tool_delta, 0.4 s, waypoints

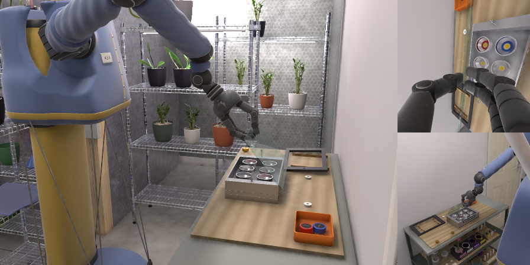R 186 340 1275, 68 70 -20, -68 71 19, 0, tips 0 -10 175, 15 11 176, -15 11 177. Base. Camera 551, 0 26 97, 100 1 0

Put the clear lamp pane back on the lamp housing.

R501546499500500499500t500518490i500490496m500490496 B500500500
